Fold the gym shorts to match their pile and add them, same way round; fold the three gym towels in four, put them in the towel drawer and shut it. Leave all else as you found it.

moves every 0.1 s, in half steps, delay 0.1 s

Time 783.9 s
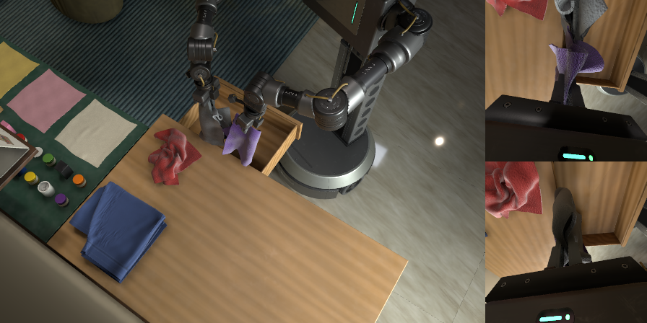C563 R461877497510598482548511587009e466788566 L494877476480598503564511576009e558795443

R504554498498498503500 L506556499498496503500
R506560499496498502500 L504562501
R504562498 L504562498496500502500
R503558500 L504558498
R503546500498500503500 L502546501
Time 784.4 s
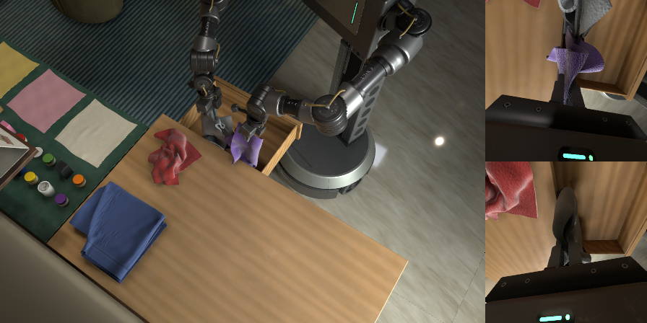C563 R462893496509598480547513587009e469798564 L495894475478598500563514576009e559805445

R503534502 L500534500499498502500
R502518501 L500518500
hold
hold
R502498501500498500500
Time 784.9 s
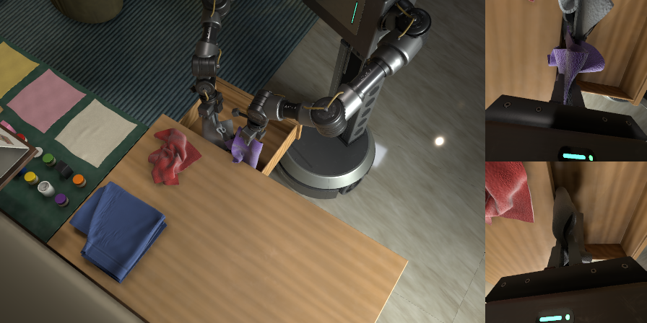C563 R463897497508598479547515587009e469801565 L495897475478598500563514576009e559808446

hold
hold
R500500500499498502500 L500498500499496502500
hold
hold
